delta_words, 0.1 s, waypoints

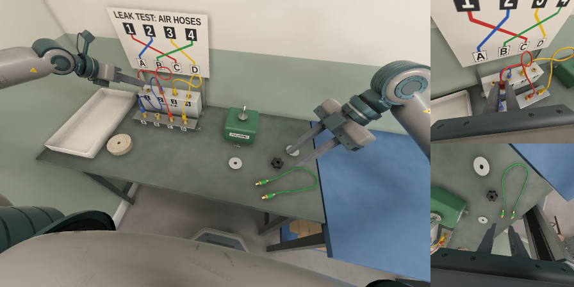R 237 418 248, -47 87 -13, 26 0 -96, 34. L -309 402 584, 44 69 57, 87 -17 -47, 15. Camera 1401, 0 82 58, 100 0 0

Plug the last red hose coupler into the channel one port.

R right 0 tipaway 0 L left 7 down 14 away 37 tipaway 14 cw 5 close 15
